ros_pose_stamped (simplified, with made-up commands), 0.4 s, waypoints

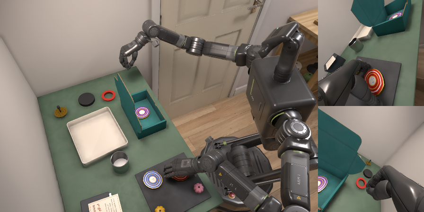R 701 -250 980, 18 19 -97, 90 36 24, 0, tips 14 40 124, 21 49 125, 4 49 125, -12 51 122, -28 53 109. L 472 258 825, 0 0 -100, -96 29 0, 96, tips 15 12 123, 21 -104 125, 4 -106 125, -13 -107 122, -28 -105 102. Base. Camera 607 674 1817, -5 -62 -78, -100 5 2
right_pose: {position: {x: 0.7011, y: -0.2502, z: 0.9795}, orientation: {x: 0.549, y: 0.825, z: 0.130, w: 0.021}}
right_gripper: {position: 0.0000}
right_thumb: {thumb_x: 0.0142, thumb_y: 0.0397, thumb_z: 0.1240}
right_index: {index_x: 0.0211, index_y: 0.0488, index_z: 0.1251}
right_middle: {middle_x: 0.0040, middle_y: 0.0493, middle_z: 0.1246}
right_ring: {ring_x: -0.0123, ring_y: 0.0510, ring_z: 0.1218}
right_little: {little_x: -0.0279, little_y: 0.0530, little_z: 0.1091}
left_pose: {position: {x: 0.4717, y: 0.2576, z: 0.8248}, orientation: {x: 0.597, y: -0.802, z: -0.001, w: 0.001}}
left_gripper: {position: 0.0960}
left_thumb: {thumb_x: 0.0149, thumb_y: 0.0119, thumb_z: 0.1231}
left_index: {index_x: 0.0213, index_y: -0.1041, index_z: 0.1248}
left_middle: {middle_x: 0.0037, middle_y: -0.1064, middle_z: 0.1255}
left_ring: {ring_x: -0.0126, ring_y: -0.1067, ring_z: 0.1220}
left_little: {little_x: -0.0281, little_y: -0.1048, little_z: 0.1019}
base: {forward: 0.0000, left: 0.0000, turn_left: 0.000}

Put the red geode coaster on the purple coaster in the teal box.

right_pose: {position: {x: 0.7011, y: -0.2504, z: 0.9791}, orientation: {x: 0.549, y: 0.825, z: 0.130, w: 0.021}}
right_thumb: {thumb_x: 0.0141, thumb_y: 0.0430, thumb_z: 0.1222}
right_index: {index_x: 0.0219, index_y: 0.0503, index_z: 0.1249}
right_middle: {middle_x: 0.0040, middle_y: 0.0490, middle_z: 0.1250}
right_ring: {ring_x: -0.0123, ring_y: 0.0515, ring_z: 0.1218}
right_little: {little_x: -0.0275, little_y: 0.0536, little_z: 0.1091}
left_pose: {position: {x: 0.4724, y: 0.2562, z: 0.8252}, orientation: {x: 0.597, y: -0.802, z: -0.001, w: 0.002}}
left_thumb: {thumb_x: 0.0150, thumb_y: 0.0121, thumb_z: 0.1234}
left_index: {index_x: 0.0213, index_y: -0.1055, index_z: 0.1246}
left_middle: {middle_x: 0.0038, middle_y: -0.1066, middle_z: 0.1255}
left_little: {little_x: -0.0280, little_y: -0.1050, little_z: 0.1020}
base: {forward: -0.0001, left: -0.0001, turn_left: 0.000}
